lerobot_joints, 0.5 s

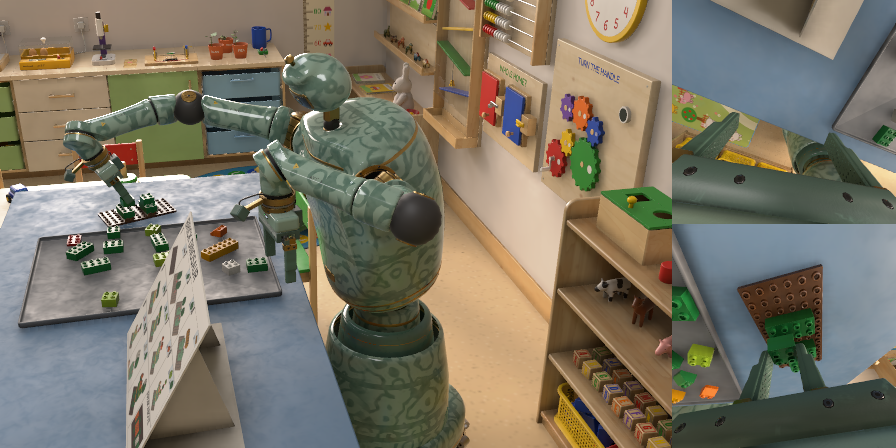R joints 125 33 -129 48 -109 135 -52, 592 -399 65, -45 -5 -89, 14 -99 -1, 31. L joints 162 70 -118 131 158 -119 98, 393 300 163, 0 0 -100, 0 -100 0, 110. Torso joints 153. Base. Camera 819 1597 893, -35 -83 -43, -92 39 0
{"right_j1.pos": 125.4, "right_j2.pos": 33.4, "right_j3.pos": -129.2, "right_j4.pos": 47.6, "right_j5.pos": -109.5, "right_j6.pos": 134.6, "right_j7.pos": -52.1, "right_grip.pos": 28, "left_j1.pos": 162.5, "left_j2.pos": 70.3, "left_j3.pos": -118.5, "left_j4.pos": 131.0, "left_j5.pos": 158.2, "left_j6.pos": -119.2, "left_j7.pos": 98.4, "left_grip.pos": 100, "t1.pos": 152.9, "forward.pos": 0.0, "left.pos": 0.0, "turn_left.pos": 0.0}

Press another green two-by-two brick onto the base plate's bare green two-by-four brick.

{"right_j1.pos": 122.1, "right_j2.pos": 29.7, "right_j3.pos": -132.2, "right_j4.pos": 38.0, "right_j5.pos": -109.5, "right_j6.pos": 136.3, "right_j7.pos": -60.4, "right_grip.pos": 0, "left_j1.pos": 162.4, "left_j2.pos": 70.3, "left_j3.pos": -118.5, "left_j4.pos": 131.0, "left_j5.pos": 158.2, "left_j6.pos": -119.2, "left_j7.pos": 98.4, "left_grip.pos": 100, "t1.pos": 152.9, "forward.pos": 0.0, "left.pos": 0.0, "turn_left.pos": 0.0}
